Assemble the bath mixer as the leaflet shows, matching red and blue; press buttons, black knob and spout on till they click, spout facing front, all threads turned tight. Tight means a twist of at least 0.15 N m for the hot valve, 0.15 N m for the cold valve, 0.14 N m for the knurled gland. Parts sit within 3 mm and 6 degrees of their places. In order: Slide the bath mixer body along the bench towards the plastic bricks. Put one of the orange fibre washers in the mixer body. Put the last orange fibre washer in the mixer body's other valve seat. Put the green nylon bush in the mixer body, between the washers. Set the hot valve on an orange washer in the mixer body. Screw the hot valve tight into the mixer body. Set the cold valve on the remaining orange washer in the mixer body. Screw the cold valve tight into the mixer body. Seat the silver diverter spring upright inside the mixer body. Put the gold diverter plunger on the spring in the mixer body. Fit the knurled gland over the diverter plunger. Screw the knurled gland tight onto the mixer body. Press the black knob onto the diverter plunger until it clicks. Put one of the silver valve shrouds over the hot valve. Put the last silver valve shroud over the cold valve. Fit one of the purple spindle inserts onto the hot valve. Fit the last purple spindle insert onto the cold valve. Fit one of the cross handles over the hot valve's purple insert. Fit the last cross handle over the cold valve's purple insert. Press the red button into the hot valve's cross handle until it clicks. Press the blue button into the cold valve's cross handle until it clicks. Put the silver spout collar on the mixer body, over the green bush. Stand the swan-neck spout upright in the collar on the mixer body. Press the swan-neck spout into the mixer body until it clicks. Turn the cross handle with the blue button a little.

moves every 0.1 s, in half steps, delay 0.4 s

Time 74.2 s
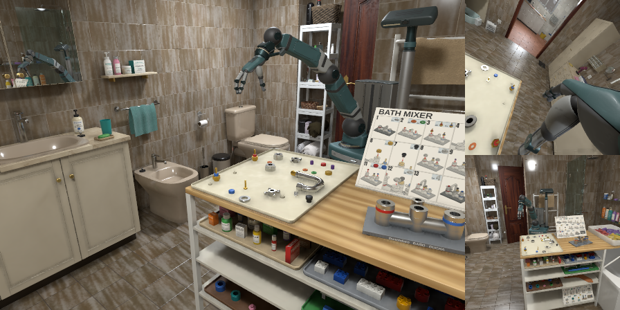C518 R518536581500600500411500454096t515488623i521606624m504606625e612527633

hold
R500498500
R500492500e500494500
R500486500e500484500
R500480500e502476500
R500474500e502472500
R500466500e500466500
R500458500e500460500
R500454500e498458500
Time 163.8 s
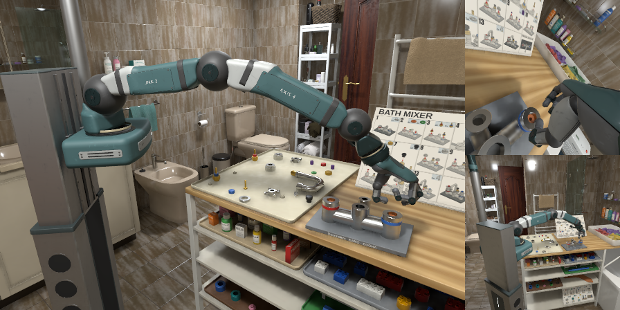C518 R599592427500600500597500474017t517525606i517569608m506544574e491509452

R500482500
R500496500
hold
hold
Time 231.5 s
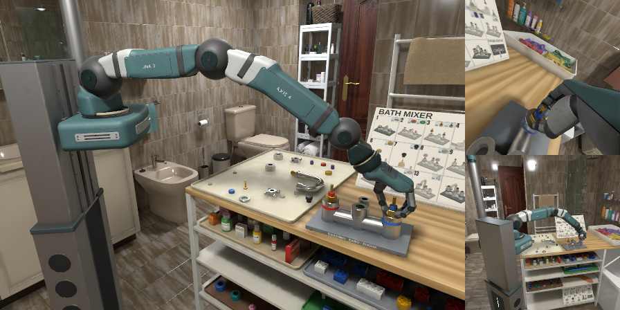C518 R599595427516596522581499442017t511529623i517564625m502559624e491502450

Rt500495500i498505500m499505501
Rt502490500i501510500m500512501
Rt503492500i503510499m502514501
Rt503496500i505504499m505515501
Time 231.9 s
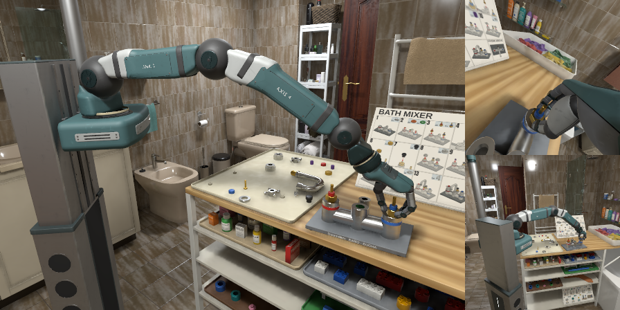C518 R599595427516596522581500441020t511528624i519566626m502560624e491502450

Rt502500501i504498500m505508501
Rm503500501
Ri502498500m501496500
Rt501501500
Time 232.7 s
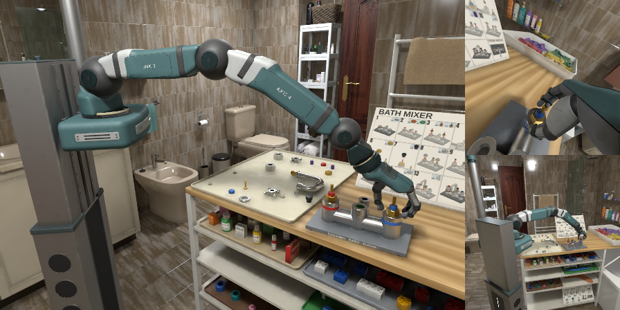C518 R599595427516596522581500441039t514520625i523573625m507574625e491502451

R500464500
hold
hold
hold
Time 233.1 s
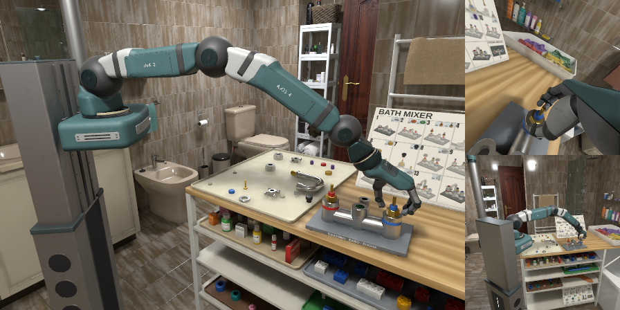C518 R599592427516596522581500441037t515520624i524573625m507573625e491501451

hold
R498498500
R500498500e498500500
Re498504500
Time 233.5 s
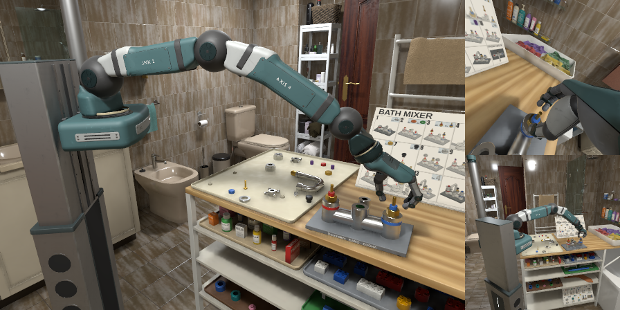C518 R599589427516596522581500441037t515520624i524573625m507573625e490497451

Re496506502
Re496504502
Re496506502
Re494508501
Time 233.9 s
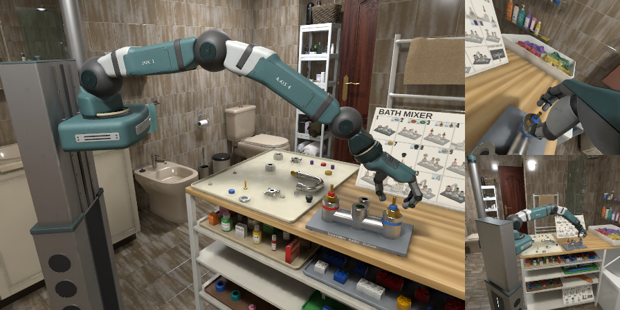C518 R599589427516596522581500441037t515520624i524573625m507573625e490497451

Re494512501
R500498500e494512501
Re494512501
Re494514501
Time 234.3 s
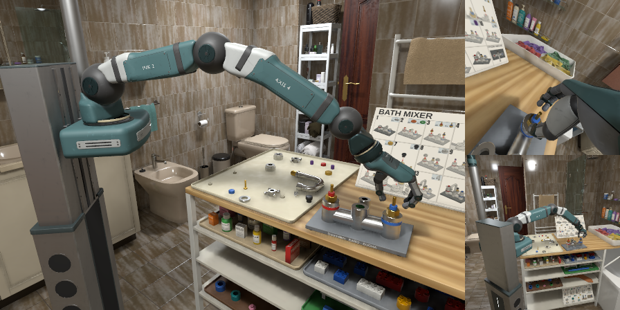C518 R599588427516596522581500441037t515520624i524573625m507573625e490499451

Re492514501
Re492516501
Re492518503
Re492520503
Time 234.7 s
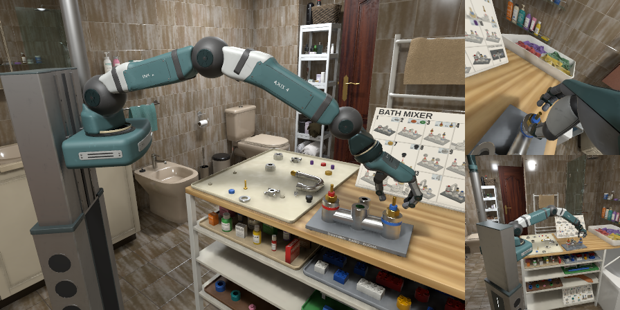C518 R599588427516596522581500441037t515520624i524573625m507573625e488501451

Re492520503
Re492520503
R500500500e492520503
Re492522501
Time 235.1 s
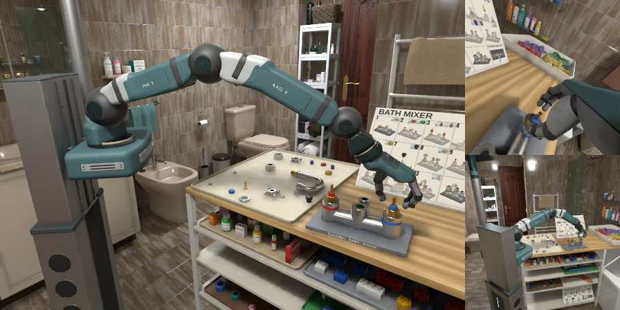C518 R599588427516596522581500441037t515520624i524573625m507573625e487504452

Re492524503
Re494520501
Re496514502
R500500500
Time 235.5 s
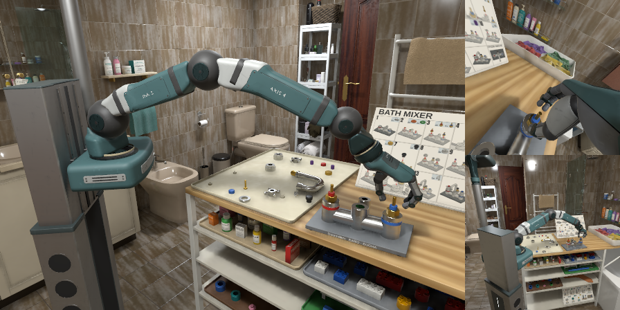C518 R599589427516596522581500441037t515520624i524573625m507573625e485509452

Re498506500
hold
hold
hold
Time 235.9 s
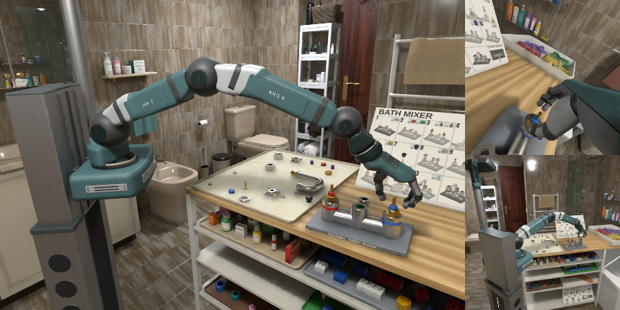C518 R599588427516596522581500441037t515520624i524573625m507573625e484513452

hold
R498474504t500505500i500496500m500495500
R491450513500498500500
R470448541498492502500i500496500m500495500
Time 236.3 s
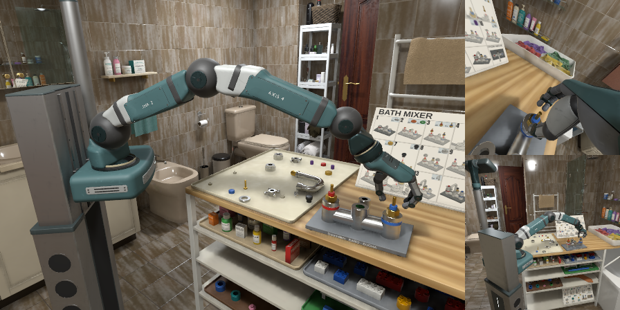C518 R599588427516596522581500441037t515520624i524573625m507573625e484513453

R449470569496486504500t500501500i500501500m500499500
R437496584494482503500t501508498i499497499m500497499
R433518588494480503500t500502500i500498500m500499500
R435534590494480503500t500507498i500496499m500496499
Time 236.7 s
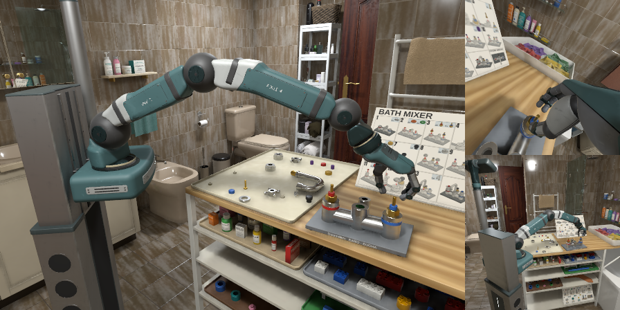C518 R598582429516596522581500442030t515524624i524570625m507569625e482510453

R437540588496480504500t501513496i499494499m499493498
R437540590496480504500t500501500i500501500m500499500
R437540590496478504500t500504499i500499500m500498499
R435540588494478503500t499490503i501503502m500505502
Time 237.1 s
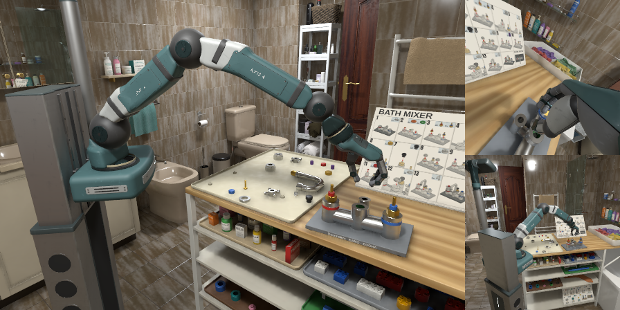C518 R585582446512597520588499453023t516529624i524567625m507567625e474495460

R435540588494478503500
R437540590496478504500i500501501
R437540590496476504500
R437540588494476503500
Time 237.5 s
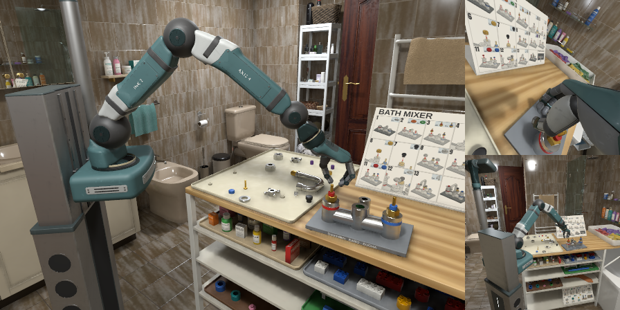C518 R571591464507598517594499467015t516535622i523565624m506563624e469489467

R442540583496478502500
R458538560498484502500
R479532534498492502500
R493520513500496502500
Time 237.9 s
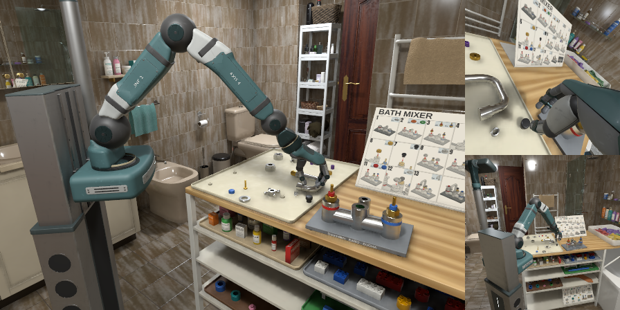C518 R558599481503599514599499483025t515527624i524567626m506567625e466485474

R497508506
hold
hold
hold
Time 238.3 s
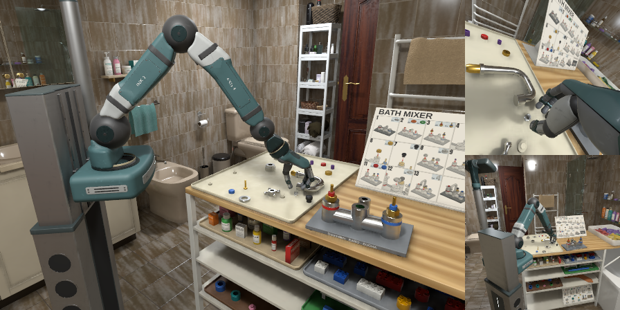C518 R551606491501599512600500493025t515527624i524567626m506567625e466486478

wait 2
R503512508500498500500
R506522517
R505528515500498500500
R502526504
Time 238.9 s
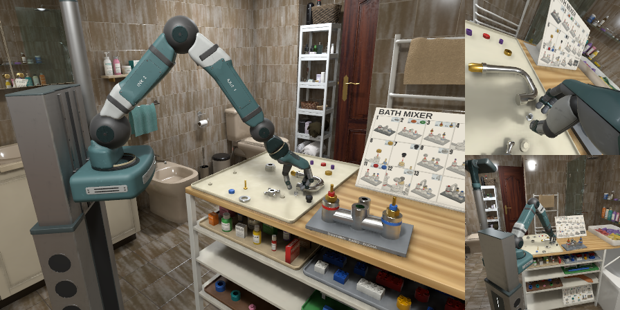C518 R550607492500599512600500493025t515527624i524567626m506567625e466486479

R500516500
hold
hold
hold
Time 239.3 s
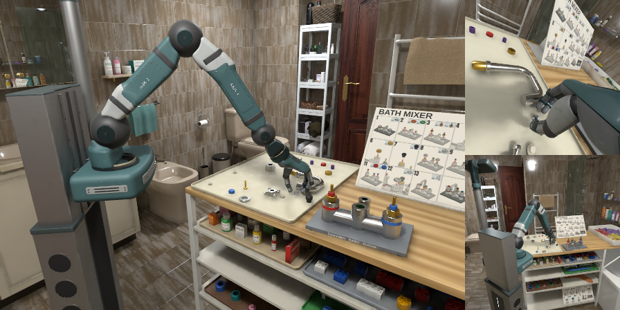C518 R551611494500599512600501494025t515527624i524567626m506567625e469488480

Rt500506500i500494500m500495500
hold
Ri500493500m500495500
Rt500505500i500493500m500495500
Rt500505500i500493500m500495500
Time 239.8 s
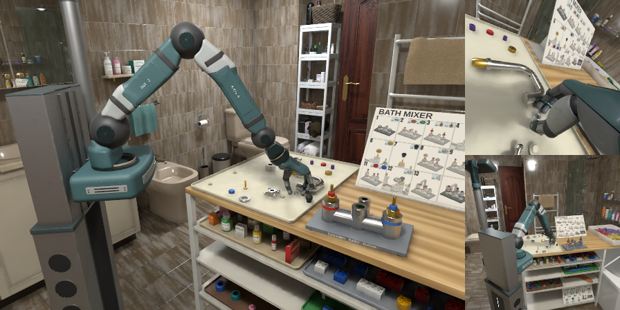C518 R551612494500599512600500494025t515527624i524567626m506567625e470490480

Ri500493500m500495500
Rt500501500i500493500m500494500
Rt500504499i499497499m500498499
Rt501508497i499497498m500498498
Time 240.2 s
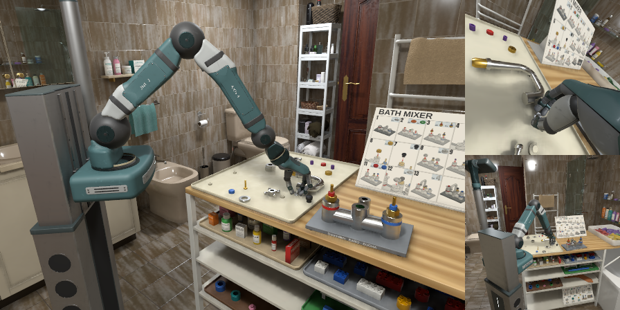C518 R551612494500599512600500494010t515534625i524558626m506560626e470490480

Rt501512496i499498498m500498497
Rt502510496i500500498
Rt502508498i500501499m500497499
Rt501506498i500499498
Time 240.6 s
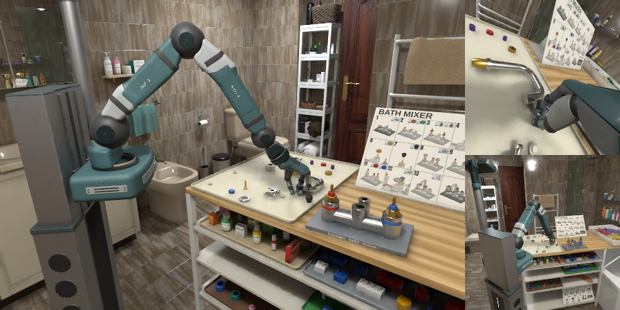C518 R551612494500599512600500494006t515534625i524552626m506557626e470490480

hold
Rt500505499i499497499m500495498
R500496498
R507478493
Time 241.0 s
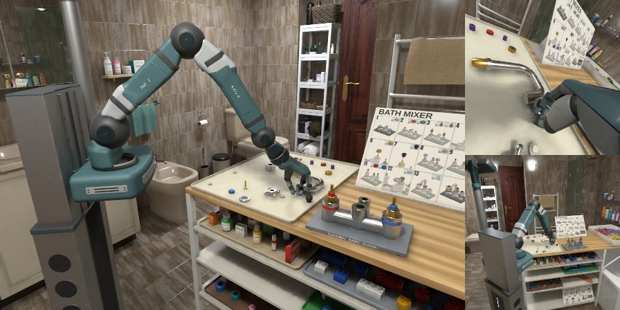C518 R551612494500599512600500494004t516537624i524554626m506559625e470490480

R516458481500504500500t500506498
R536452457500510500500i499497499
R557458433500514500500t501507498
R570464421500514500500
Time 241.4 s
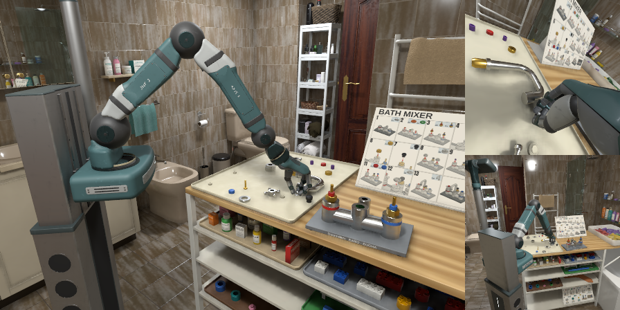C518 R551612494500599512600500494005t515536624i524554625m506559625e470490480

R570466419500514500500
R568466418500514498500
R569468416500514498500t500508498i499496499m500495498
R571466415500514500500m500494497
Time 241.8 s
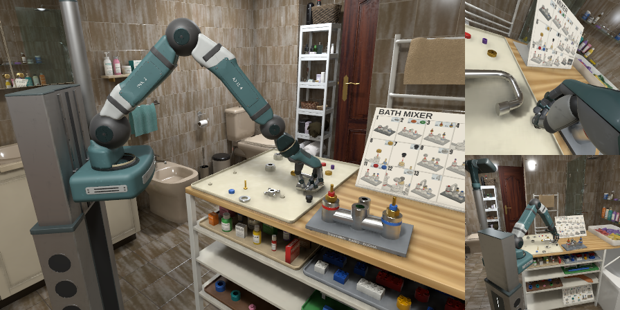C518 R560603484501599512599501487005t515536624i524554626m506559625e468488476

R571466417500512500500
R566468420500512498500i499496498
R562474426500510498500
R544494446500508498500
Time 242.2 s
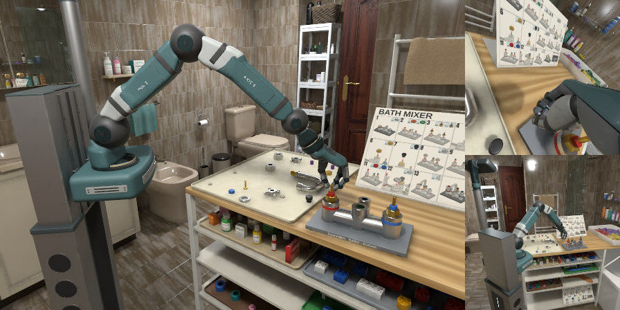C518 R575596467502599512597500477004t516537624i524554626m506559625e472492470

R523512470
R507514487
hold
hold
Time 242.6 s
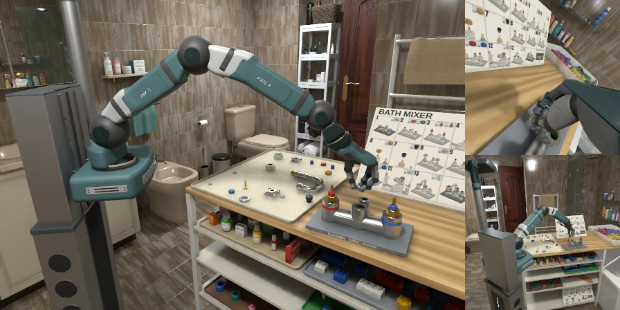C518 R588590452503599512595501469004t515536624i524553625m507558625e478500464

hold
hold
hold
hold
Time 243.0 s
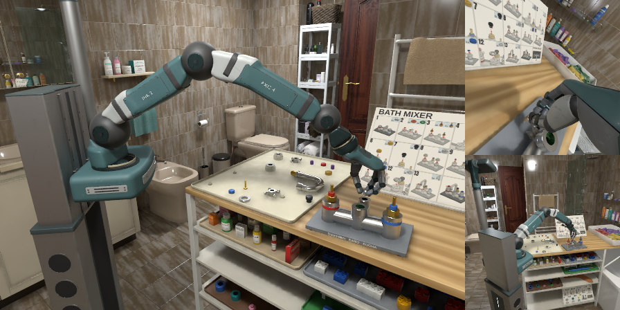C518 R590592449504599512595500468004t515536624i524553625m507558625e480503462

R502508500t501509497i499497499
R502516500
R502520502
R500516500
hold
R498504500
hold
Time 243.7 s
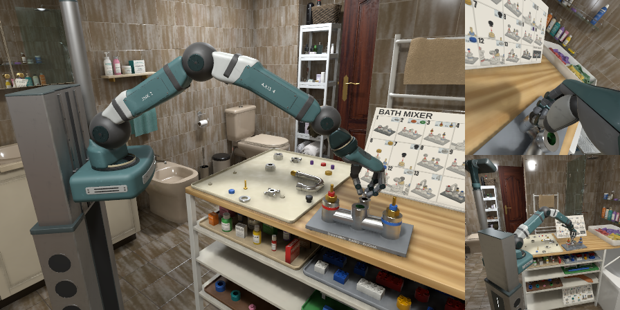C518 R590594449504599512595500468004t516536624i524554625m507558625e481504462

hold
Rt500505499i500498500m500498500
Rt500499500i500499500m500499500
Rt500498500i500502500m500502500
R500504500500500502500t500498500m500502500
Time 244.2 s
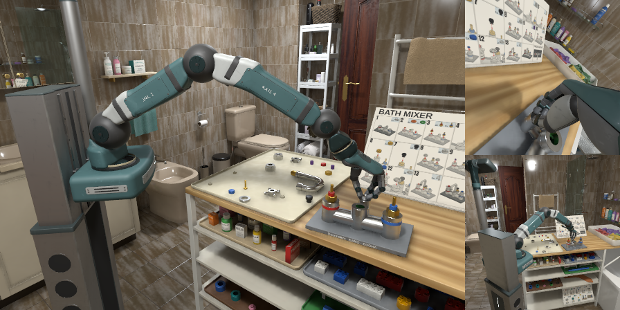C518 R590595449504599511595499468004t516536624i524554625m507558625e481505462

hold
Ri500501500
Rm500502501
Rm500503501
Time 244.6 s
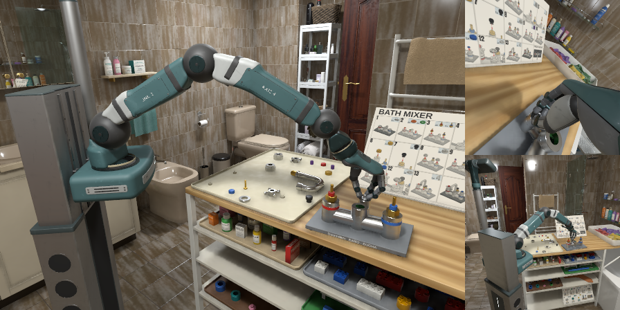C518 R590595449504599511595500468007t516534625i524555626m507558624e481505462

hold
Rm500503501
Rm500503501
hold
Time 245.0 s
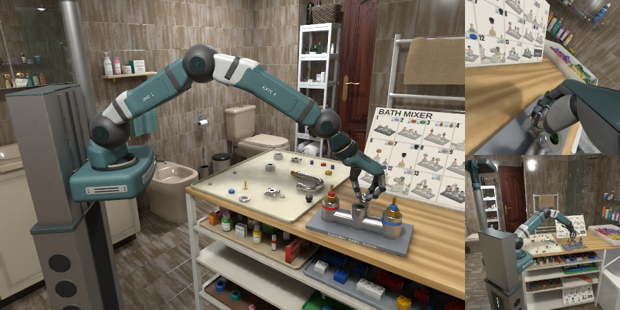C518 R590595449504599511595500468009t516534625i524556626m506559624e481505462

Rm500503502
Rt499506500i500494500m500498502
R500498500m500498501
R500498500t500502500m500499501
